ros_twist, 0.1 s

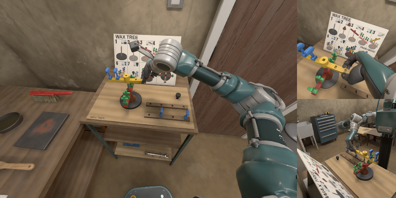R 554 -19 1040, 7 40 -92, 98 -19 -1, 12, tips 15 31 124, 23 58 125, 7 59 122, -10 43 56, -22 42 51. Camera 132 -9 1375, 66 -5 -75, -8 -100 0

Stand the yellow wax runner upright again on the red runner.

twist: {linear: {x: 0.008, y: 0.005, z: -0.006}, angular: {x: 0.16, y: 0.06, z: 0.00}}
gripper: {position: 0.000}
thumb: {thumb_x: 0.000, thumb_y: 0.000, thumb_z: 0.000}
index: {index_x: 0.000, index_y: 0.000, index_z: 0.000}
middle: {middle_x: 0.000, middle_y: 0.000, middle_z: 0.000}
ring: {ring_x: 0.000, ring_y: 0.000, ring_z: 0.000}
little: {little_x: 0.000, little_y: 0.000, little_z: 0.000}
